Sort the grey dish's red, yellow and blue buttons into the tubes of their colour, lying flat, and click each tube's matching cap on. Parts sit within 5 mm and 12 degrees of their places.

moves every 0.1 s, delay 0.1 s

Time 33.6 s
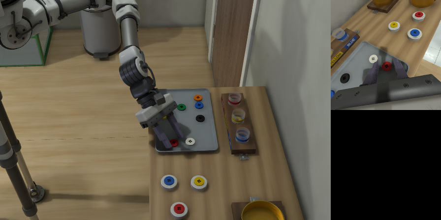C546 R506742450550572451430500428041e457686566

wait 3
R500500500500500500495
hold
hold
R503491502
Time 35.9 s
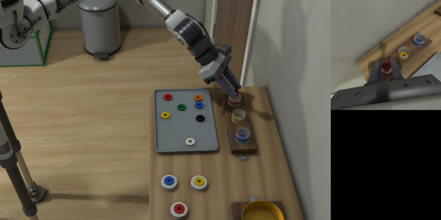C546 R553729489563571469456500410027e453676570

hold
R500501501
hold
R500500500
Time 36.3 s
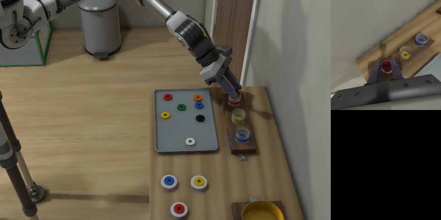C546 R554730489563571470457500410027e453677570

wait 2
R500502500
R500504500500500500514
hold
R500501500
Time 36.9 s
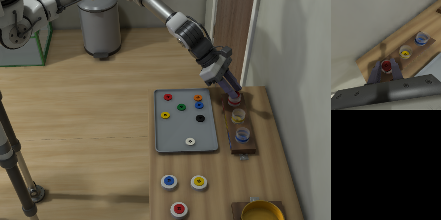C546 R554731489563571470457500410028e453677570

hold
R498499500
R489495498
R478490496
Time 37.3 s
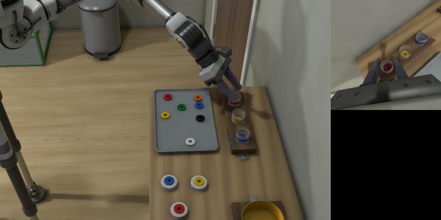C546 R553731489563571470457500410041e453677570

R465491492
R456495491500500501500e486491513
R452499489e487492511
R451502489501500501500
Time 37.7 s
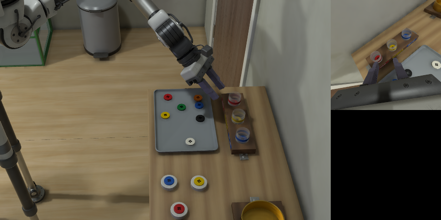C546 R537727486563572470457500410041e448674575

R450505490
R451506490500500501500
R452509490e492505507
R454513490500500501500e495506505
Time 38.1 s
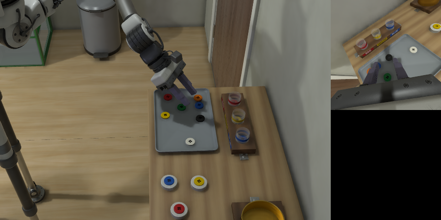C546 R515729481563572470457500410041e443674580

R463515492
R474515494
R485513497501501501500
R493510498
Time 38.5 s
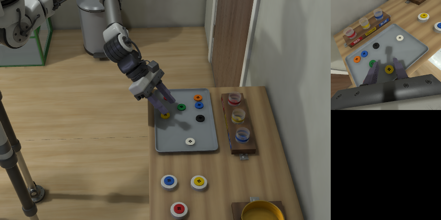C546 R501735478562573470457500410041e441679581

R498507499500500501500
hold
hold
R500501500
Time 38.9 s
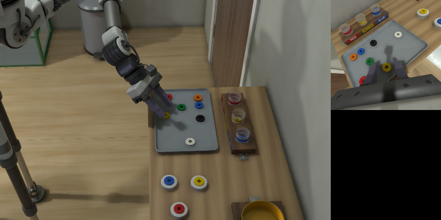C546 R500738478561573470457500410041e442681581

hold
R500500500
R500501501
R500508501
R501514501500500500482
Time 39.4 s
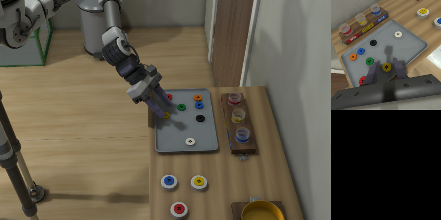C546 R500738478561573470457500410041e442681581

R501511501
R500505501
hold
R500501500
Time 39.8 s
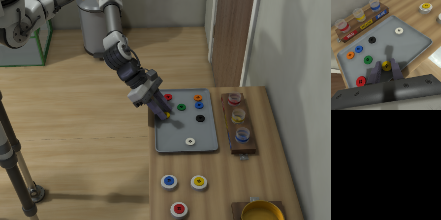C546 R500742478561573470457500410027e441684582

hold
R500501500500500500495
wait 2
R504492499
R510482498500501500500e503482497
R524475496500502500500e507475493
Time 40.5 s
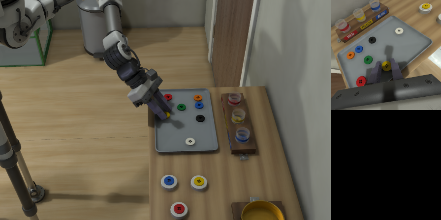C546 R501741478561573470457500410026e442683581

R539473494500502500500
R548477492500503500500
R550482492500503500500
R552487492500503499500
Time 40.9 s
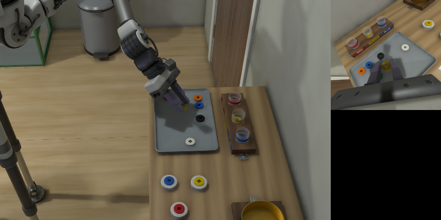C546 R516731476560574469454500411026e446674577

R553491492500503499500
R553495492500503500500
R551498493500503499500
R543502494500502499500
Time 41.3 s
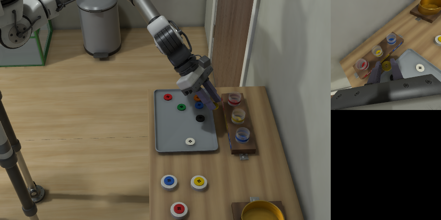C546 R539726472558574466449500414026e455673567

R532506496
R520508497500501500500
R511508498
R505506500
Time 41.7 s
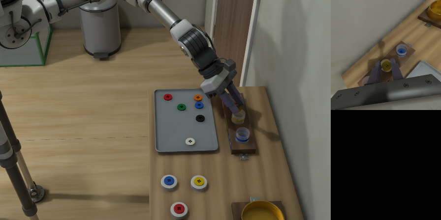C546 R553728470558573464447500415026e461676560

hold
hold
hold
R500503500
R501505500500500500514
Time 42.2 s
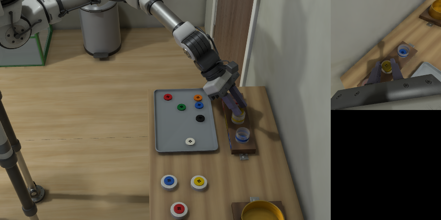C546 R554730470558573464447500415026e462677559

hold
hold
hold
hold
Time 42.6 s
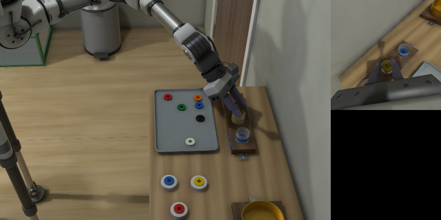C546 R555731470558573464447500415029e462678559

hold
R499499501
R491494506500501500500e493491509
R481489513500502499500e486490519
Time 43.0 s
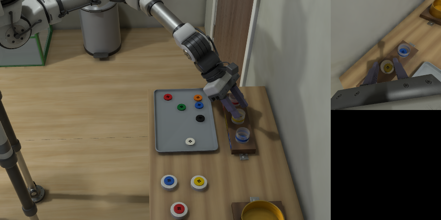C546 R555731470558573464447500415040e462678559

R469491520499503499500e477493530
R461498526499504499500
R457507528499505499500
R458513527499505499500
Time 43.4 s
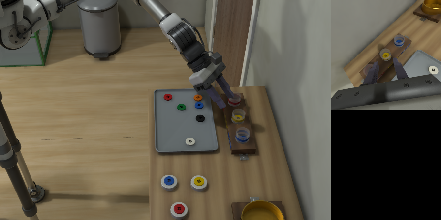C546 R542728478557572461444500417040e452675571

R467517521499504499500
R478519514499503500500
R488517507499502500500
R495512504500502500500
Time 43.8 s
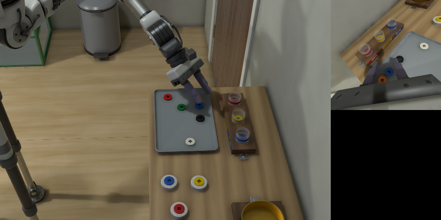C546 R528734487556570457439500421040e440679583

R498507501
R499504500
hold
hold
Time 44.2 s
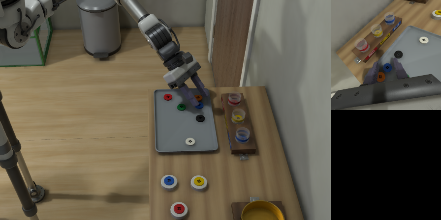C546 R526738488556570456438500422040e438681584

hold
R500508500
R499515500500500500482
R499512500
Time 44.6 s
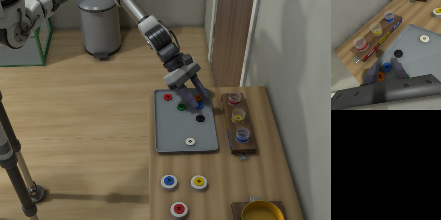C546 R526739488555570456438500422040e438682584

R500505500
hold
hold
hold
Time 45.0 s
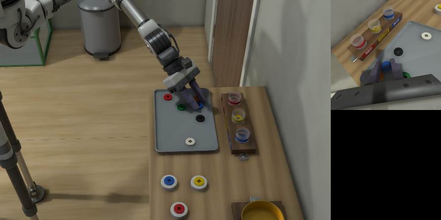C546 R526742488556570456438500422027e438684584

hold
R500500500500500500495
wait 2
R502492498
R505483494e506484495
R512475484500501500500e514481489
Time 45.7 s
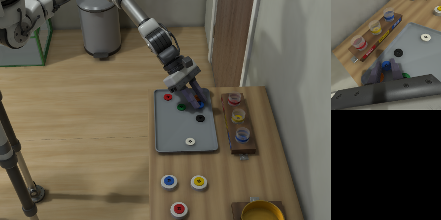C546 R527740488556570455438500422027e439684584

R519473474500502500500e523484480
R524477467500503500500
R527483465500503500500
R528486463500502499500
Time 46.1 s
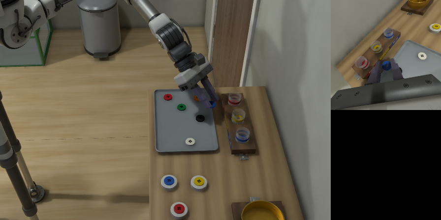C546 R536730476554571454435500424027e448677576

R528490462500502499500
R529495462500503500500
R528498464
R523502470500502499500
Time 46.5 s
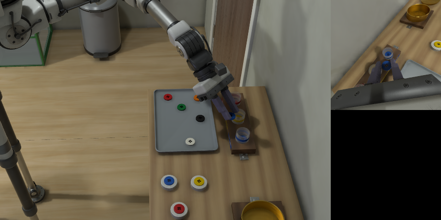C546 R548726460551571452432499427027e460677561

R517505478
R511507487
R506507493
R502505497500501500500
